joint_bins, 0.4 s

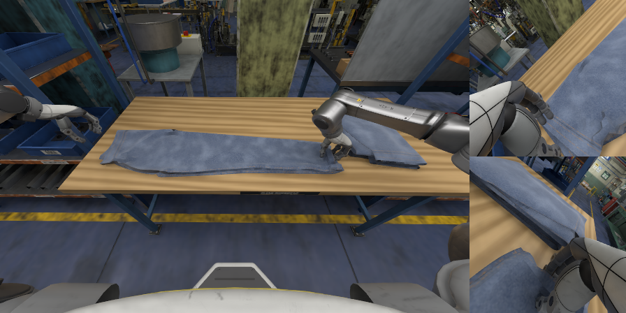R joints 62 67 -65 94 -121 104 -53, 587 -405 18, 0 4 -100, 1 -100 -4, 21, tips 15 28 134, 25 66 136, 6 66 136, -11 66 131. L joints 15 81 -3 103 86 -65 -2, 585 553 132, 0 0 -100, -94 34 0, 41, tips 14 -22 134, 25 -80 135, 7 -79 136, -11 -80 131. Torso joints 629. Base. Head 0 49. Camera 131 1 525, 66 0 -75, 0 -100 0

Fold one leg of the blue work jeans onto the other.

131 127 123 128 130 127 131 1 129 133 128 128 126 128 128 127 128 128 126 128 128 128 128 128 128 128 128 102 128 128 128 128 128 128 128 128 128 128 128 128 128 128 128 128 128 128
